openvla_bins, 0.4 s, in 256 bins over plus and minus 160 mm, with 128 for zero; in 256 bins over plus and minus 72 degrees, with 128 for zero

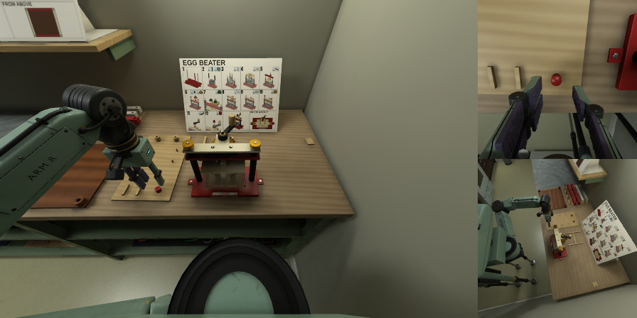R -264 64 480, 0 67 75, 100 0 0, 40. Base. Head 0 48. Camera 473, 0 -67 -74

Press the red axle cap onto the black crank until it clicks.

128 131 129 128 128 127 85 128 128 128 128 128
